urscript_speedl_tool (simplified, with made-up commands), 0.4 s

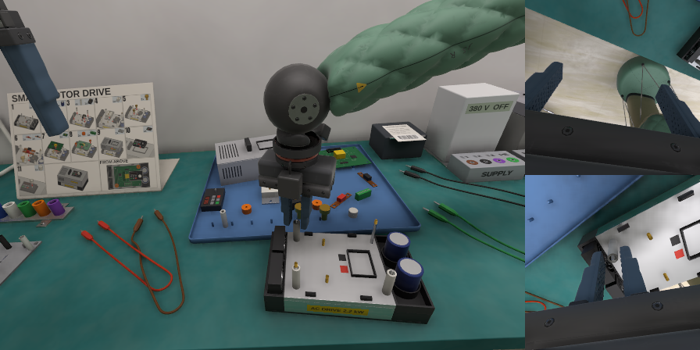R 37 307 342, -1 100 1, 93 1 -38, 19. L -255 68 216, 0 100 0, 99 0 16, 110. Camera 1251, -4 53 85, 100 7 0

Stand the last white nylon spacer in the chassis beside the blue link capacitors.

right: speedl(in_tool([0.020, -0.129, -0.081, 0.00, 0.00, 0.00]), a=5)
right: rq_move(210)
left: speedl(in_tool([-0.002, -0.001, -0.001, 0.00, 0.00, 0.00]), a=5)
left: rq_move(0)
